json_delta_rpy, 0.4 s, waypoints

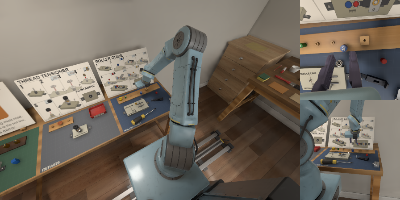R 591 -112 95, 41 4 -91, 12 -99 0, 30. Camera 7 148 712, 55 -30 -78, -48 -88 0

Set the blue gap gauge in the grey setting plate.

{"arm": {"position": {"x": 5.8, "y": 11.5, "z": -56.6}, "rotation": {"roll": 0.3, "pitch": -1.6, "yaw": 2.7}}}
